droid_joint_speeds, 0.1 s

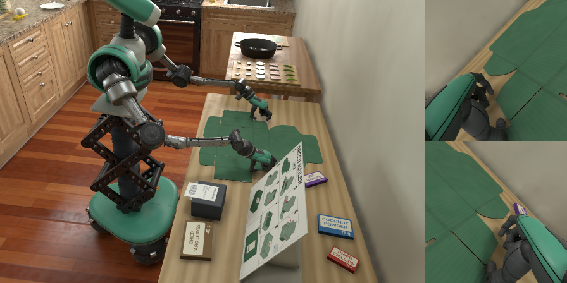R joints 46 33 -38 66 46 -41 0, 672 -249 5, 18 4 -98, 95 26 18, 32, tips 15 14 110, 15 80 111, 6 44 74, -10 40 66, -22 39 60. L joints 40 15 -20 68 27 -49 -5, 672 177 5, 17 -5 -98, -95 27 -18, 31, tips 16 -16 110, 15 -80 111, 6 -44 74, -10 -40 66, -21 -39 60. Torso joints 269. Base. Camera 519 -1400 935, -5 82 -57, 99 10 5

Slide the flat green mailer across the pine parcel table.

[-0.27, 0.13, 0.04, 0.47, -0.27, -0.08, 0.36, 0.59, 0.008, -0.016, -0.007, 0.000, 0.000, 0.000, 0.000, 0.000, 0.000, 0.000, 0.000, 0.000, 0.000, 0.000, 0.000, -0.28, 0.15, 0.07, 0.39, 0.03, -0.08, 0.05, 0.61, 0.000, 0.000, 0.000, 0.000, 0.000, 0.000, 0.000, 0.000, 0.000, 0.000, 0.000, 0.000, 0.000, 0.000, 0.000, 0.000, 0.000, 0.000, 0.00]
